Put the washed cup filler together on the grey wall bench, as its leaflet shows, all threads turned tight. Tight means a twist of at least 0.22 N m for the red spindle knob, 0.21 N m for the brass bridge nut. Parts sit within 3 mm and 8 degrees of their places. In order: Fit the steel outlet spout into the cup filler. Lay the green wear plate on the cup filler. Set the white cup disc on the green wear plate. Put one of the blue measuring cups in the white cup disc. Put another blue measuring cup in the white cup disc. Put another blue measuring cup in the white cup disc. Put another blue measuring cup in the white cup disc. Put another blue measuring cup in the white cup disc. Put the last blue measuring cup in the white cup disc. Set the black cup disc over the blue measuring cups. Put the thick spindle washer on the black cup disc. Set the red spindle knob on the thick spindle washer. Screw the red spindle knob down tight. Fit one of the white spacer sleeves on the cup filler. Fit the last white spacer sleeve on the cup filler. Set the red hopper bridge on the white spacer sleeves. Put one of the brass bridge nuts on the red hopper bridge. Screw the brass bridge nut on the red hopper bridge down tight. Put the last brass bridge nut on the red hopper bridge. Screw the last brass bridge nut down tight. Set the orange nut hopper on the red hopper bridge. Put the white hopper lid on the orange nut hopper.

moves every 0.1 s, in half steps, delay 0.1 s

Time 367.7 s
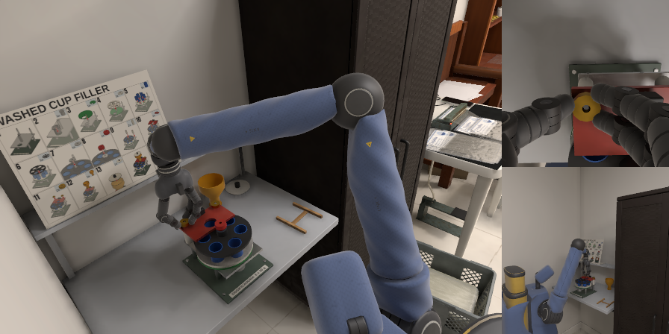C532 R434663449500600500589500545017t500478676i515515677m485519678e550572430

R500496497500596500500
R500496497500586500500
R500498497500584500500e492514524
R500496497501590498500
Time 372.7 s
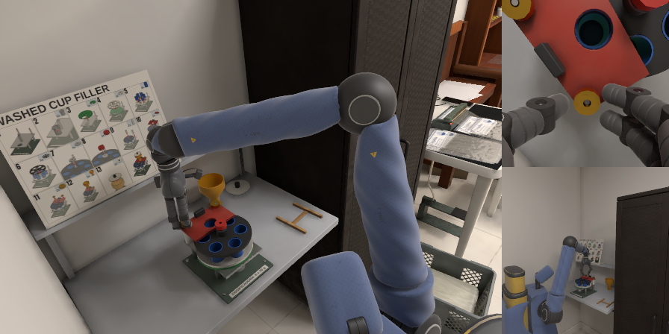C532 R435661450500600500532499405032t500472676i515526678m485527678e551565407

R497496498499390502500
R498498499500398500500
R500500497500402500500e495498486
R498498496499404502500e501500506
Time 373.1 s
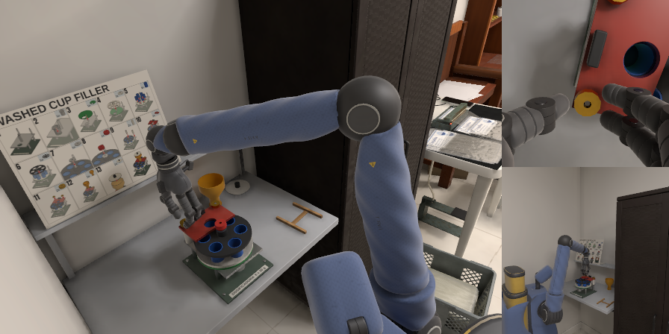C532 R434661449501600500591499458032t500472676i515526678m485527678e549564400

R500498497499406502500e502500507
R498498496500406500500e499500504
R498496493500404500500e498502503
R499498494500406500500e499502502
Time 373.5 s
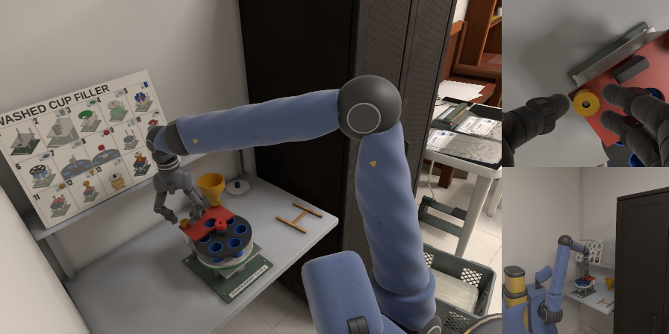C532 R434661449500600500596500529032t500472676i515526678m485527678e549564400

R501498496500406500500e499500502
R500498497500406500500e499500502
R500498497500406500500e499500502
R501498496500404500500e499502502
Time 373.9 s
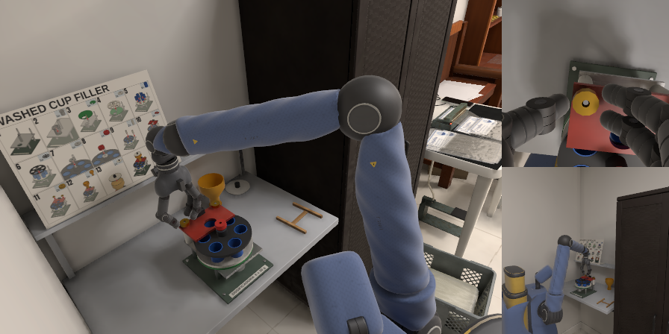C532 R434661449500600500553500585032t500472676i515526678m485527678e549564400

R501496496500404500500e499500502
R501498496500404500500e498500503
R501500496500406500500e498500503
R501506496498404499500e496502505
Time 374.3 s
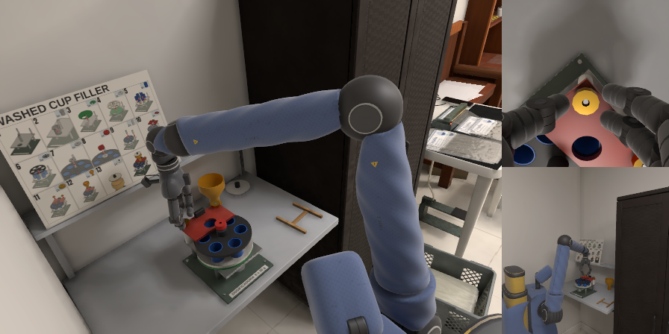C532 R434661448500600500482500598032t500472676i515526678m485527678e550563399

R501512498498404499500e495502506
R501512498500430500500e497502508
R500504497500470500500e499502504
R500498497500494500500
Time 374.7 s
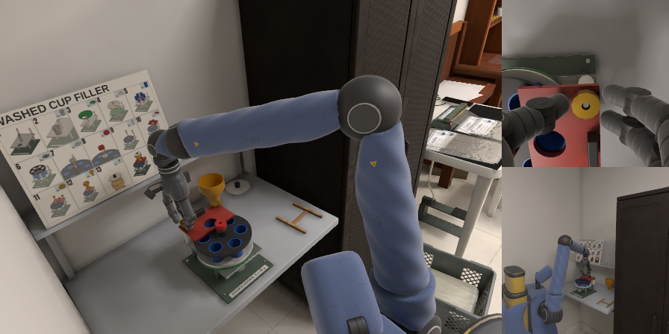C532 R435663449500600500437500578032t500472676i515526678m485527678e549564400

hold
Rm500499500
R498498496500502500500t500504500i500495500m500494500
R498498496500506500500
R500498497500514500500t500504500m500494500
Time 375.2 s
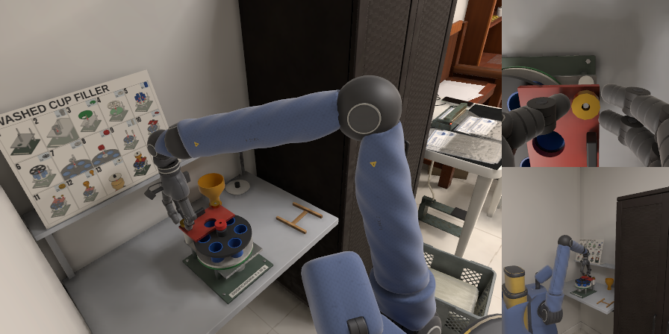C532 R434663448500600500438500579026t500475676i515523678m485523678e549564400

R500498497500522500500t500504500i500495500m500494500
R500498497502536501500t500499500i500495500m500494500e503504530
R497498498502552501500m500494500e506510556
R497498498500574500500t500501500i500500499m500498499e502516568
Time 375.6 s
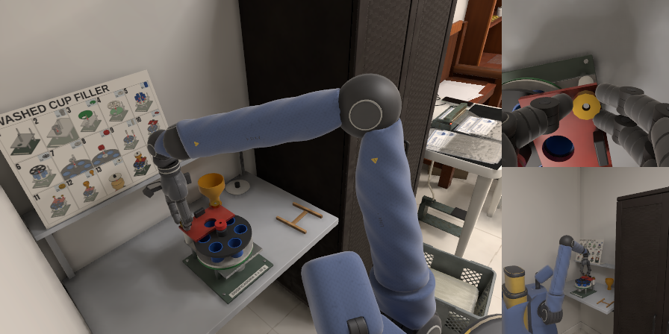C532 R434663448499600500462500593022t500474677i515519678m485519679e551565407

R498498499501598498500t500511497i500496498m500493497
R498498496501612498500t500519493i500491496m500487494
R498498496501616498500t500522491i500486495m500483493
R498498499500614500500t500519492m500482493
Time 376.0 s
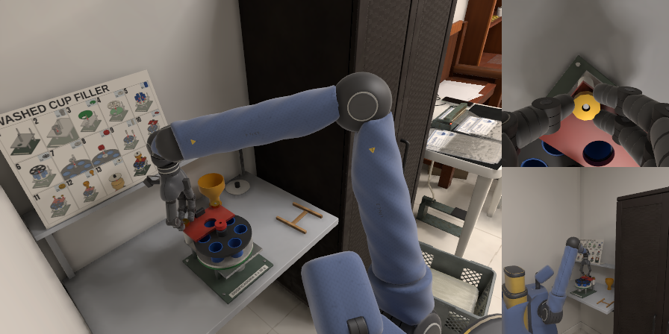C532 R434663449500600500541500591017t500478676i515516677m485519678e550568419

R498498499502612501500m500482493
R498496499500610500500
R498496499501608498500
R498498499501604498500
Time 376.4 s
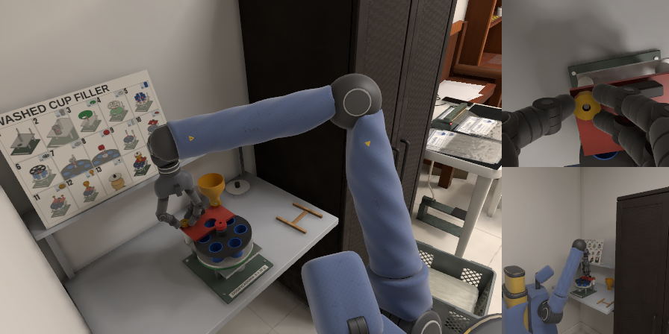C532 R434663449500600500596500529016t500478676i515516677m485519678e549573431

R498496499500592500500
R498496499500586500500e493516532
R498498499500588500500
R498496499503594500500e490518530
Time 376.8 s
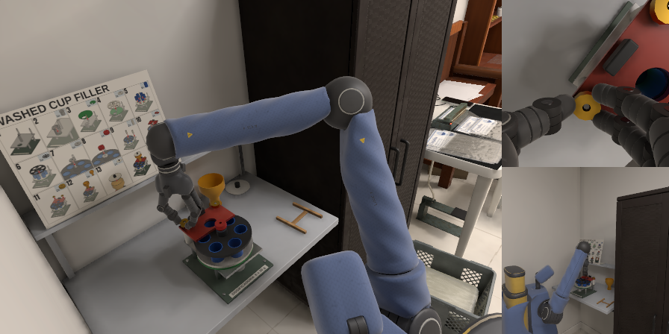C532 R434663449500600499592500462016t500479676i515516677m485519678e548577439

R500496497500600500500
R500496497500600500500e491522533
R501498498500600500500
R500496497503598500500
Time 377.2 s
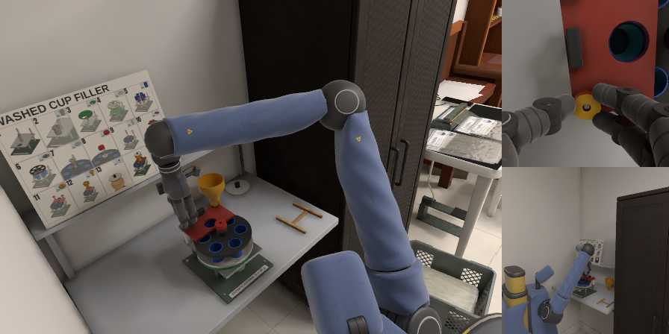C532 R435663449500600499540500408016t500479676i515516677m485518678e547581446

R500496497501596498500
R500496497500596500500e491516523
R500496497500594500500e496508512
R501496496503592500500e496502502
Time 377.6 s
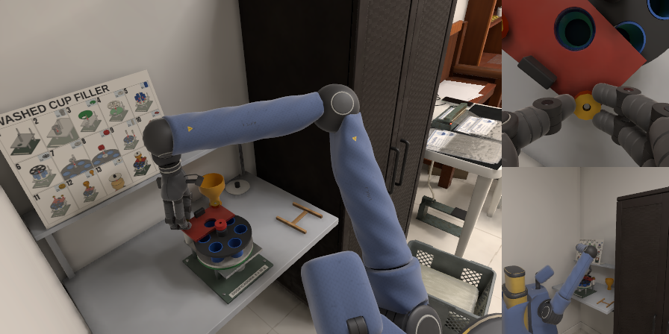C532 R435663449500600499469499405016t500479676i515516677m485518678e546585451

R498496496503592500500e496500499
R498496496500592500500e498500499
R500496497500592500500e498500499
R498496496500592500500e497500500
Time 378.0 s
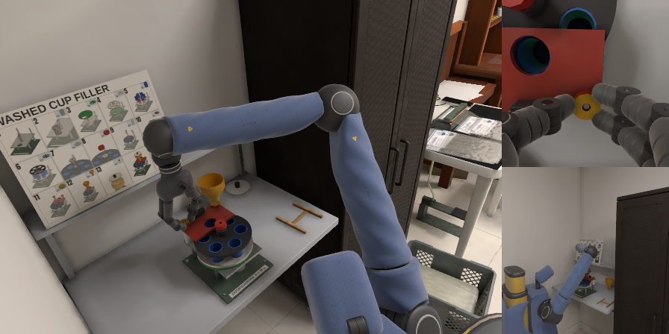C532 R435663449500600500415500448016t500479676i515516677m485518678e545585451

R498496496503592500500e497500500
R498496496503592500500e496500499
R498496496500592500500e497502498
R498496496500592500500e498502499
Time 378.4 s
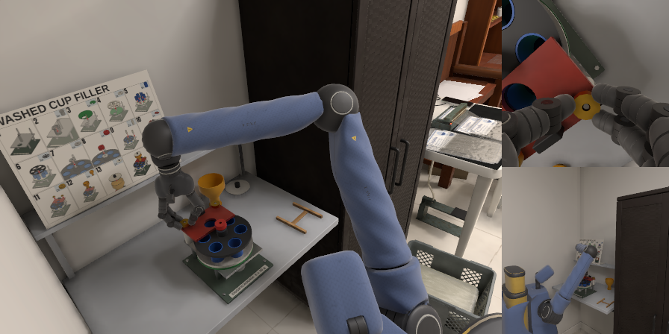C532 R435664449500600500401500516016t500478676i515516677m485518678e545585451

R498496496500592500500e496500499
R498496496500590500500e498498496
R498496496500582500500e503486480
R498496496500566500500e505478466
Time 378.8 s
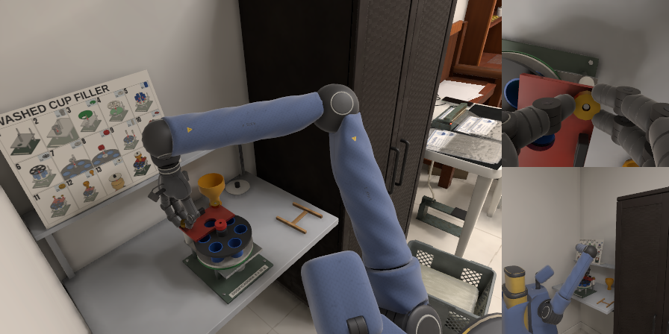C532 R435664449500600500432500574016t500478676i515516677m485518678e546583449

R498496496502538501500
hold
R500496497500500500500
hold
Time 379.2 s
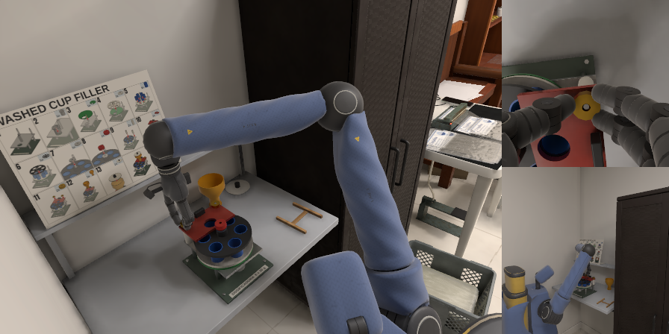C532 R435664448500600500446500584016t500478676i515516677m485518678e546582446

hold
R500496497500496500500t500513496i500491497m500488496e500492490
R500496497500490500500t500504499i500497499m500496499e503486480
R500488497500472500500t500499500i500501500m500501500e503484475
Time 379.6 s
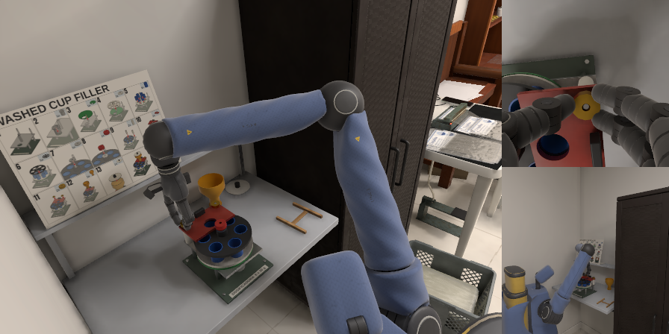C532 R435663448500600500443500582017t500478676i515516677m485519679e547580444

R500480497500450500500t500498500i500502500m500502500e504484471
R501482496500424500500t500497499i500503499m500503499e505482466
R502492497500406500500t500496500i500506500m500505500e507480463
R501498498500398500500t500497500i500507501m500506500e510480463
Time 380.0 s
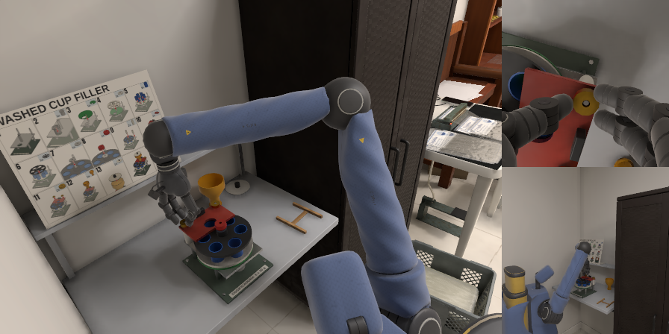C532 R435661448500600500409500541024t500474676i515519677m485522678e548575436

R502498501500396500500i500506501
R503498500500394500500i500504501e509482462
R501498498500394500500i500503501
R500498497500392500500t500499501e506480455
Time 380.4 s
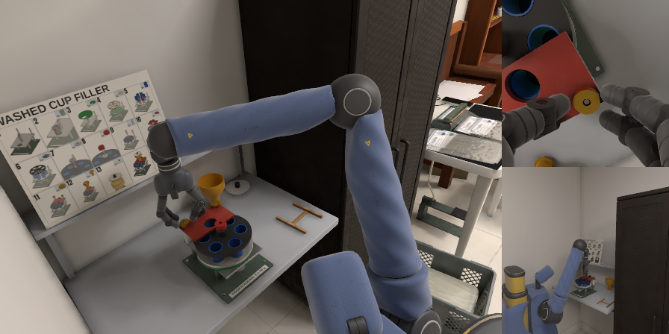C532 R435661449500600500408500462030t500473676i515525678m485526678e550571426

R499498502500390500500
R500498500500388500500
R498498499499388502500e503486455
R498496499499386502500
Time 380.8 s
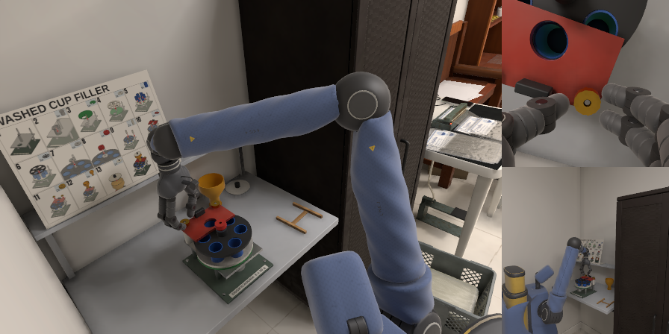C532 R435661449500600500468500405032t500472677i515526678m485526678e551567415

R498496499500386500500
R498498499500388500500
R498498499500388500500e493490455
R498498499499390502500
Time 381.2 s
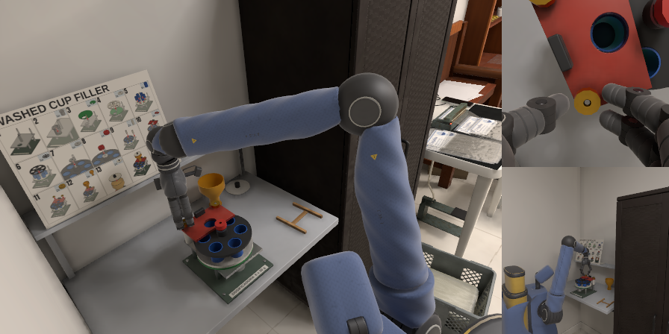C532 R435661449500600500551500414032t500472677i515526678m485526678e550564405

R498498496499396502500
R500498497500402500500e495500486
R500498497500406500500e497502500
R498498496499406502500e499502504
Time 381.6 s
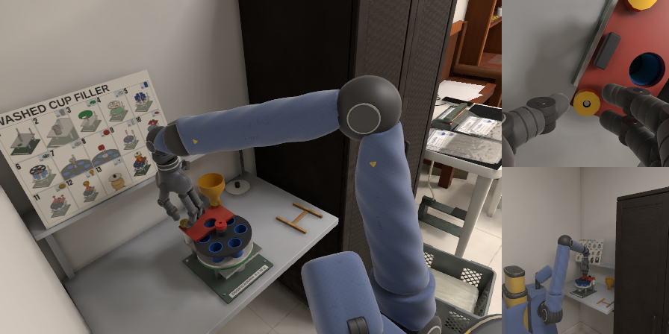C532 R434661449500600500597500474032t500472677i515526678m485526678e549564400

R498498496500404500500e498500503
R498496496500406500500e498500503
R498498496500404500500e498500503
R501498496500404500500e499502502
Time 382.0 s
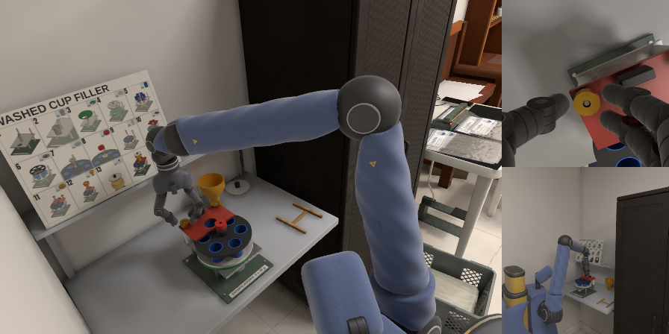C532 R434661449500600500589500546032t500472677i515526678m485526678e549564400

R501498496500406500500e499502502
R501498496500404500500e499500502
R499498494500404500500e498500503
R499498494500406500500e498500503
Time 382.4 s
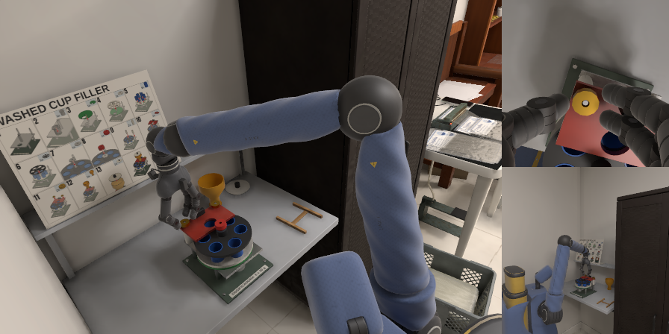C532 R434661449500600500535500594032t500472677i515526678m485526678e549564400

R500498497500406500500e498502503
R501498498500404500500e498502503
R502504497498404499500e498502503
R502512497498406499500e496502505
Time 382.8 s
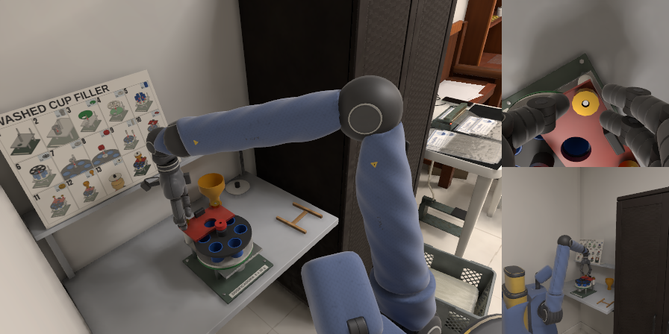C532 R434662448500600500464500593032t500472677i515526678m485526678e550564400

R500512497500430500500e495502506
R500504497500468500500
hold
hold
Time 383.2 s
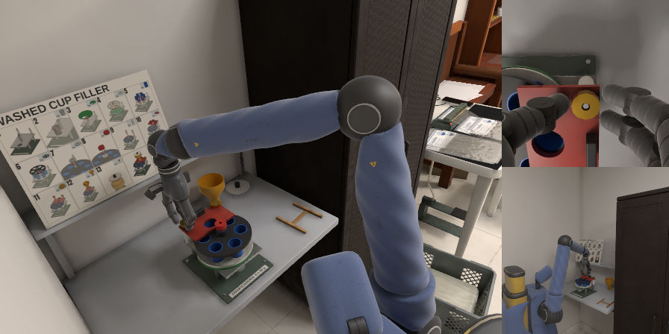C532 R435663448500600500437500578032t500472677i515526678m485526678e549564400

Rt500502500i500499500m500498500
R498498496500504500500t500506500i500494500m500494500
R498498496502510501500
R500498497502518501500t500506500i500494500m500494500
R500498497500526500500t500501500i500494500m500494500
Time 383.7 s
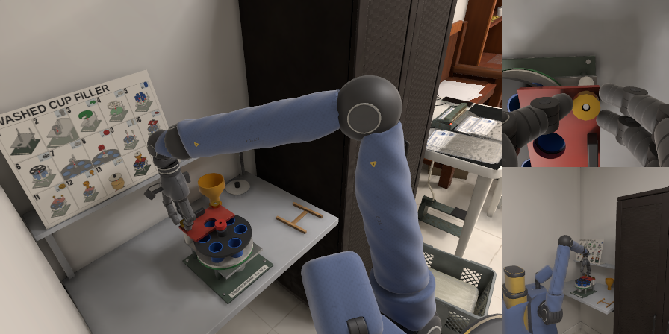C532 R434663448500600500441500581023t500476677i515521678m485522679e550564401

R498500499500542500500t500500499i500494499m500499499e502508544
R497498498500560500500i500494500e504514568
R498498499501584498500t500507498i500498499m500495498e499516569
R498498499501606498500t500516495i500494497m500488497
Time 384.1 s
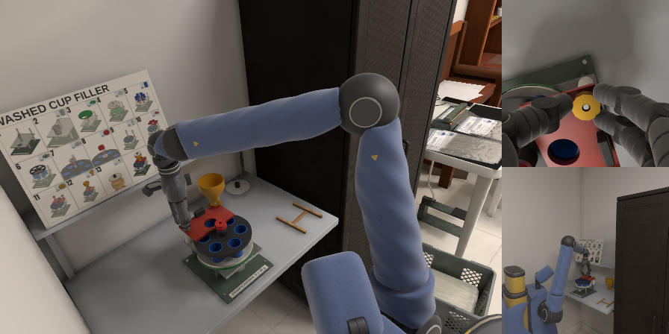C532 R434663449500600500476500597020t500475677i515516678m485520678e551566412

R498498496501614498500t500523492i500489495m500484495
R498498499501612498500t500523490i500486494m500483494
R498498499503612500500t500522491
R500498500502612501500t500521491
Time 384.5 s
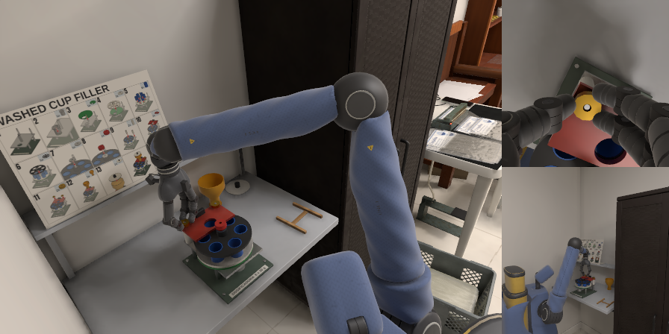C532 R434664449500600500557500582016t500479677i515516678m485519678e550570424

R500498500500610500500
R500498500500610500500
R498498499501600498500
R500496497501588498500
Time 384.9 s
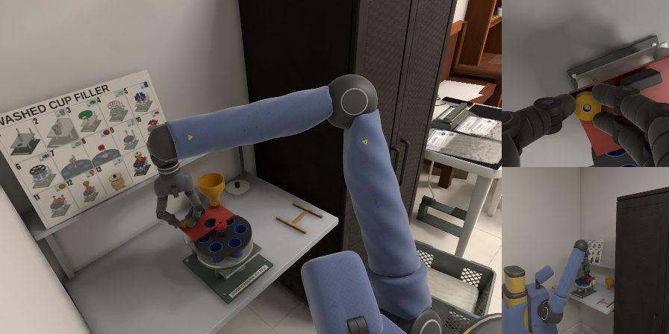C532 R434664449500600500599500512016t500479677i515516677m485519678e548575435

R501496498500586500500e495512521
R501496498502590501500
R500496497503596500500
R500496497500600500500e488520533
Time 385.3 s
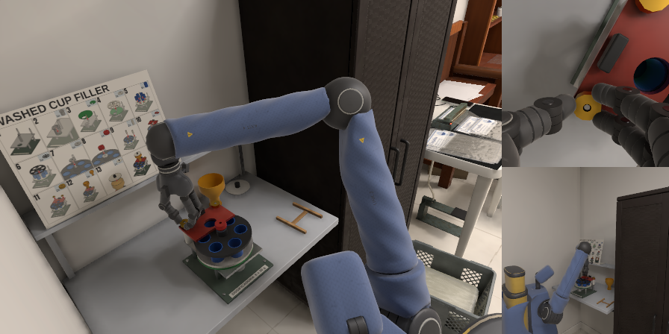C532 R434664449500600500585500447016t500479677i515516677m485519678e547578442

R501496496500600500500m500482493
R501496496500600500500
R501496496501598498500
R499496494501594498500e489516522
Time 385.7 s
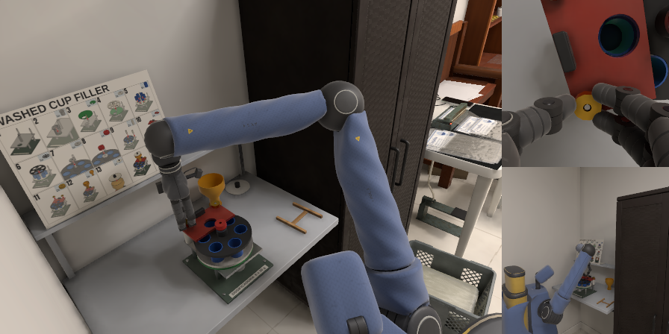C532 R435664450500600499524499403016t500479677i515516678m485519678e546583449

R499496494500590500500e497500500
R499496494500586500500e499498494
R499496494503584500500
R498496496501586498500e492510514
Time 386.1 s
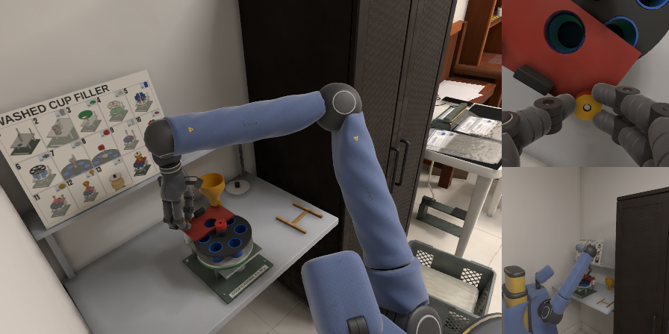C532 R435664449500600500457500410016t500479677i515516677m485519678e546584451

R498496496500590500500e494506508
R498496496502592501500e498502503
R498496496502594501500e497502500
R496496495500594500500e496500499
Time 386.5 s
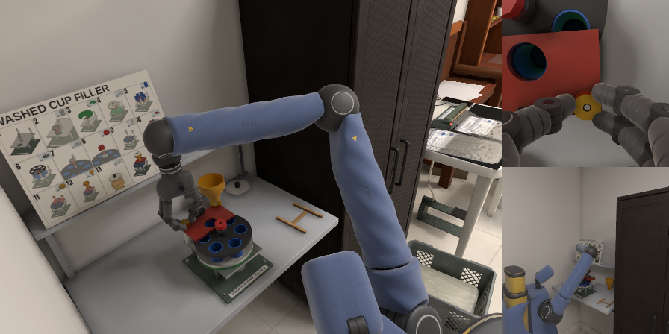C532 R435664449500600500410500457016t500479677i515516677m485518678e546585452

R495496496500592500500e494500498
R495496496500592500500e496500499
R497496498500592500500i500488496m500482493e496500499
R497496498500592500500e496500499
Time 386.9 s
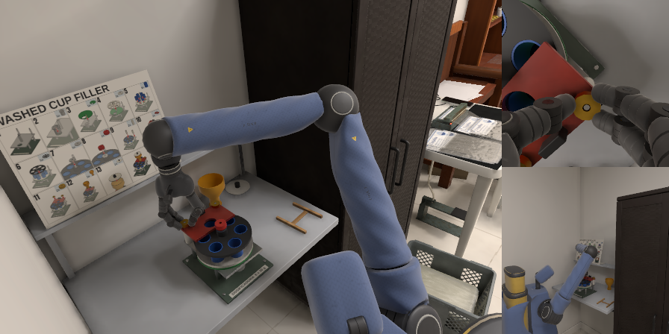C532 R435664448500600500403500526016t500479677i515515677m485518678e545585451

R497496498502588501500e498496493
R497496498502580501500e503484475
R497496498500564500500e506476465
R498496496500534500500
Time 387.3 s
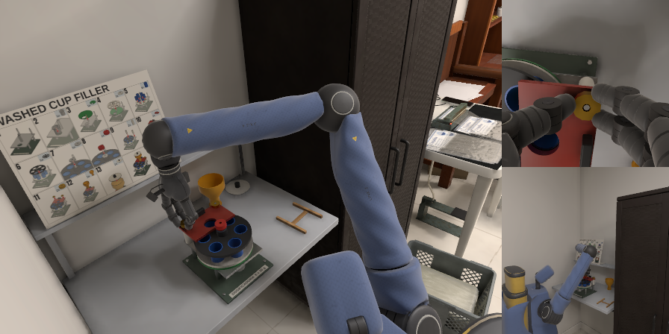C532 R435664448500600500438500579016t500479677i515515678m485518678e546582447

Rt500520492
R498496499t500519492i500489495
Rt500521491i500488495m500482492
R500496497500498500500t500514495i500492497m500488495
R500496497500494500500t500503499i500498499m500497499e501492488
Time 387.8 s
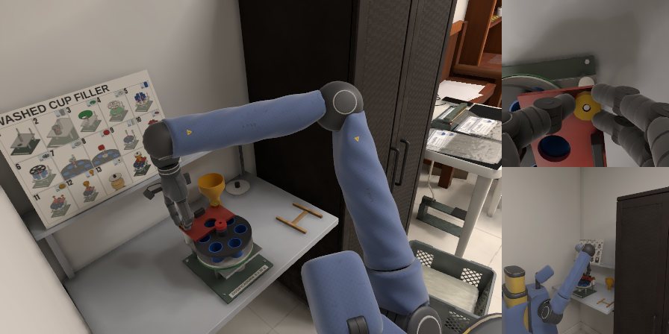C532 R435664448500600500446500584016t500479677i515515678m485518678e546581446

R500492497500486500500t500499500i500501500m500501500e504486478
R500484497500468500500t500498500i500502500m500503500e503484472
R501480498500446500500t500497500i500503500m500503500e505482469
R501486496500420500500t500495500i500507500m500505500e508480466
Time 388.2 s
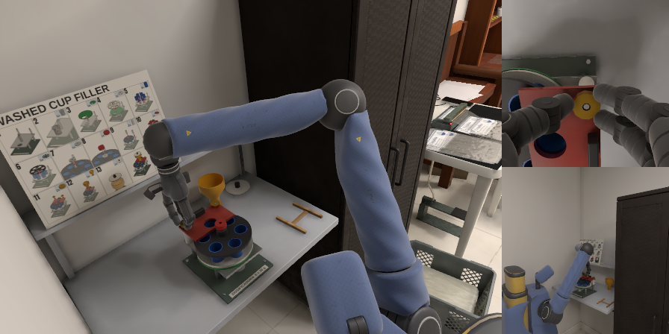C532 R434662448500600500431500573020t500476677i515517678m485521678e547577440

R501494498500402500500t500496500i500509500m500506500e509480464
R501498498500396500500
R500498500500396500500e510482463
R501498498500394500500
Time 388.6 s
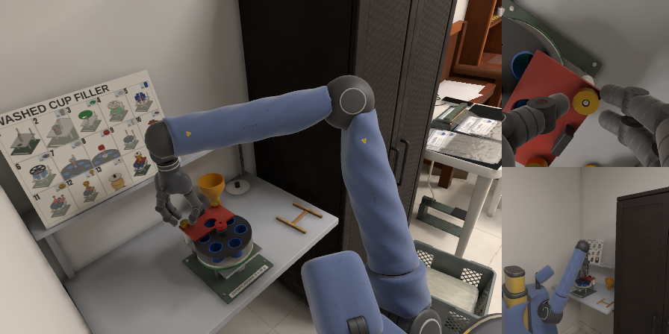C532 R435661448500600500400500508032t500472677i515526678m485526678e549573431

R501498498500392500500e509482457
R500498500500390500500
R500496500499392502500e506482455
R500498500499390502500
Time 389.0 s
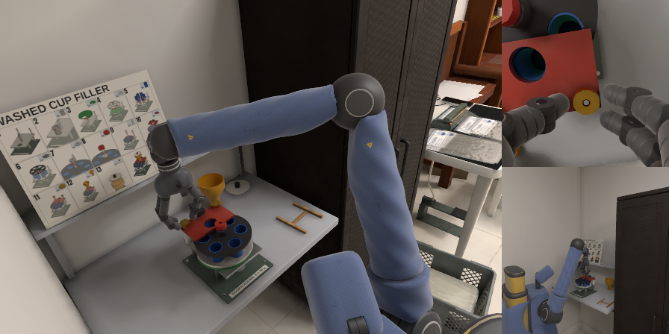C532 R435661449500600500427500432033t500472677i515527678m485527678e551568421

R500498500500388500500
R498498499500386500500
R497498498500386500500e497488450
R498498499499388502500
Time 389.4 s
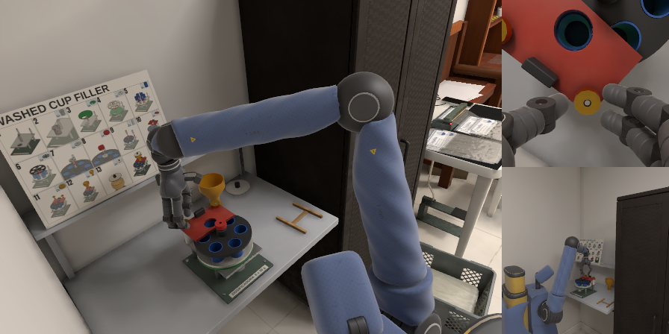C532 R435661449500600500504500400033t500472677i515527678m485527678e551565410

R498496499499386502500
R498498499499390502500
R500498497500398500500
R500498497500404500500e495498484
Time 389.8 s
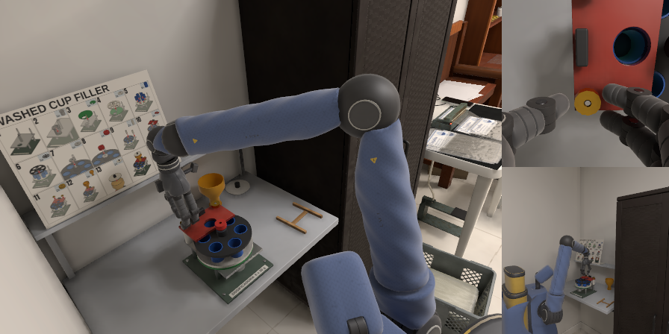C532 R434661449500600499578499437033t500472677i515527678m485527678e549564400

R498498496499406502500e499500502
R497498498499404502500e498502506
R498498496500404500500e498502503
R499496494500406500500e498500503
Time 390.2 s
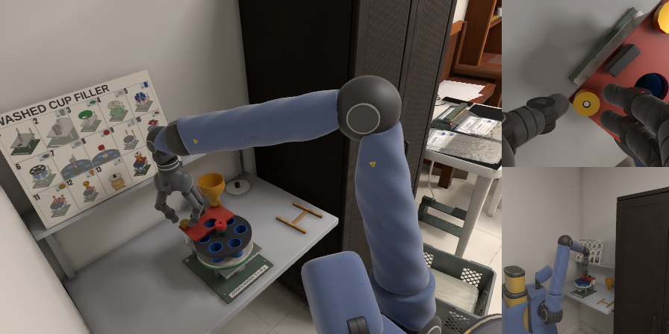C532 R434661449500600500600500505033t500472677i515527678m485527678e549564400

R499496494500406500500e499500502
R499498494500404500500e499500502
R501500496500404500500e499502502
R500498497500406500500e499500502
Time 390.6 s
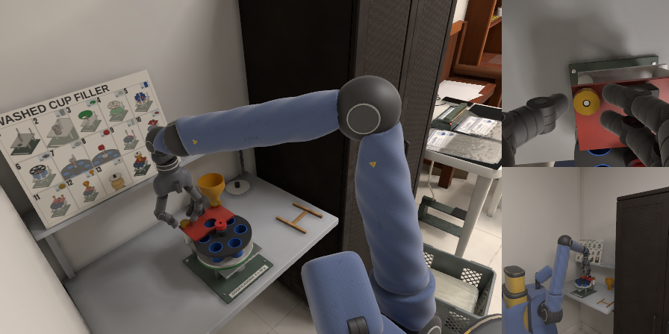C532 R434661449500600500571500571033t500472677i515527678m485527678e549564400

R500496497500404500500e499500502
R501496496500406500500e499500502
R501498496500404500500e500502503
R501500496500404500500e499502504
